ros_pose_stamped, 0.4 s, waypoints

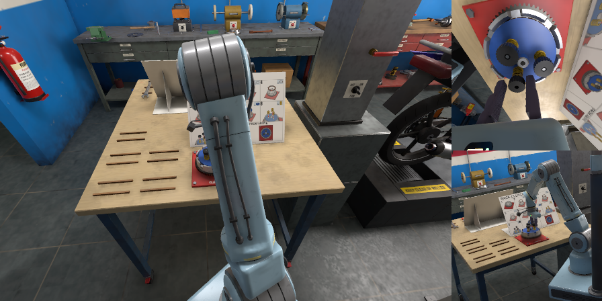R 466 -225 108, 1 -1 -100, 87 -50 1, 35. Head -40 42. Camera 4 131 611, 57 -48 -67, -64 -76 0
pose: {position: {x: 0.4658, y: -0.2246, z: 0.1076}, orientation: {x: 0.866, y: 0.500, z: 0.002, w: 0.005}}
gripper: {position: 0.0346}
head: {pan: -0.700, tilt: 0.732}

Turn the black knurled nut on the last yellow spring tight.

pose: {position: {x: 0.4669, y: -0.2106, z: 0.1073}, orientation: {x: 0.546, y: 0.837, z: -0.001, w: 0.005}}
head: {pan: -0.697, tilt: 0.733}
